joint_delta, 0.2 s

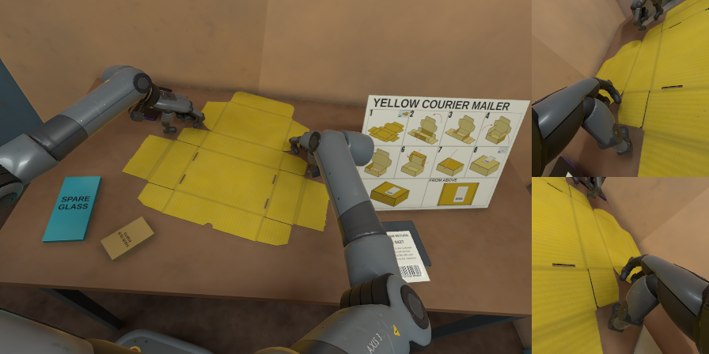R joints 37 43 -36 74 69 -45 -30, 699 -245 21, 16 0 -99, 70 71 11, 29, tips 17 15 108, 27 78 109, 6 44 75, -13 40 67. L joints 37 17 -17 67 51 -60 -37, 697 123 15, 8 -9 -99, -64 76 -12, 29, tips 17 -15 108, 27 -78 109, 6 -44 75, -13 -40 66. Torso joints 645. Base. Camera 128 -215 654, 60 8 -80, 27 -96 11

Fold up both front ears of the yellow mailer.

R499488496479502512484499t500500500i500500500m500500499r500500499 L501495497479503516486499t500500500i500500500m500500499r500500500 B500500500
